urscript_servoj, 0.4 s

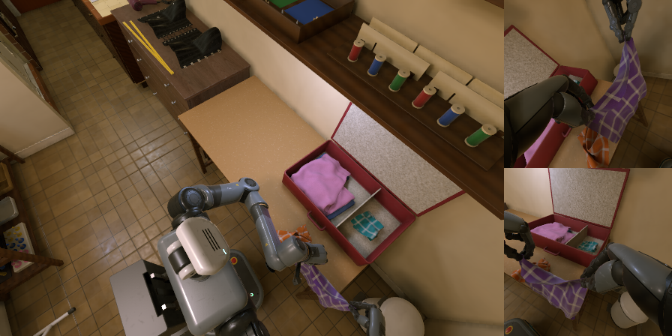R joints 14 134 -54 124 17 34 110, 425 -336 245, -12 49 -87, 97 24 0, 0, tips 17 41 124, 24 51 125, 6 45 124, -14 43 56. L joints 52 13 -64 123 23 -104 69, 397 -142 225, -2 -1 -100, -91 41 1, 0, tips 17 -40 124, 25 -58 123, 6 -49 125, -14 -43 56. Torso joints 659. Base. Camera 132 -132 1218, 24 40 -88, 86 -51 0
servoj([0.2457, 2.3369, -0.9506, 2.1680, 0.2893, 0.5890, 1.9128]) # right
rq_move(255) # right
set_thumb([0.017, 0.041, 0.124]) # right
set_index([0.024, 0.051, 0.125]) # right
set_middle([0.006, 0.045, 0.124]) # right
set_ring([-0.014, 0.043, 0.056]) # right
servoj([0.9097, 0.2331, -1.1153, 2.1498, 0.4062, -1.8221, 1.2047]) # left
rq_move(255) # left
set_thumb([0.017, -0.040, 0.124]) # left
set_index([0.025, -0.058, 0.123]) # left
set_middle([0.006, -0.049, 0.125]) # left
set_ring([-0.014, -0.043, 0.056]) # left
set_torso([0.659])
set_base([0.000, 0.000, 0.0000])

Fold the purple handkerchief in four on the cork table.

servoj([0.2466, 2.3395, -0.9511, 2.1684, 0.2894, 0.5935, 1.9134]) # right
set_thumb([0.022, 0.077, 0.105]) # right
set_index([0.022, 0.030, 0.115]) # right
set_middle([0.006, 0.031, 0.114]) # right
set_ring([-0.013, 0.042, 0.057]) # right
servoj([0.9154, 0.2331, -1.1137, 2.1500, 0.4135, -1.8234, 1.2068]) # left
set_thumb([0.022, -0.074, 0.106]) # left
set_index([0.024, -0.047, 0.118]) # left
set_middle([0.006, -0.031, 0.114]) # left
set_ring([-0.013, -0.043, 0.056]) # left
set_torso([0.657])
set_base([0.000, 0.000, 0.0004])
